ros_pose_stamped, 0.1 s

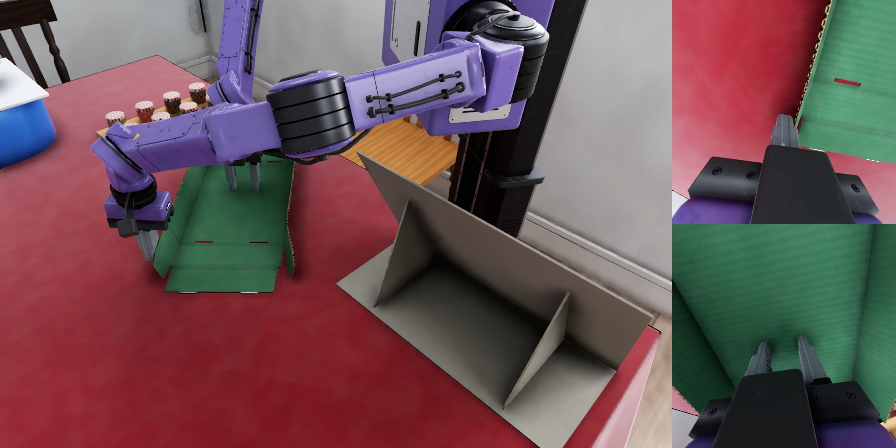R 456 -45 15, 0 0 -100, 98 -18 0, 40. L 628 170 43, 6 -1 -100, -98 19 -6, 0. Base. Camera 409 842 649, -13 -74 -66, -98 18 0
right_pose: {position: {x: 0.4558, y: -0.0447, z: 0.0149}, orientation: {x: 0.769, y: 0.639, z: 0.000, w: 0.001}}
right_gripper: {position: 0.0399}
left_pose: {position: {x: 0.6275, y: 0.1703, z: 0.0430}, orientation: {x: -0.637, y: 0.770, z: -0.023, w: 0.020}}
left_gripper: {position: 0.0000}
base: {forward: 0.0000, left: 0.0000, turn_left: 0.000}

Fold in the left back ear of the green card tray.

right_pose: {position: {x: 0.4560, y: -0.0448, z: 0.0098}, orientation: {x: 0.770, y: 0.639, z: 0.000, w: 0.001}}
right_gripper: {position: 0.0400}
left_pose: {position: {x: 0.5816, y: 0.1797, z: 0.0419}, orientation: {x: -0.637, y: 0.770, z: -0.021, w: 0.016}}
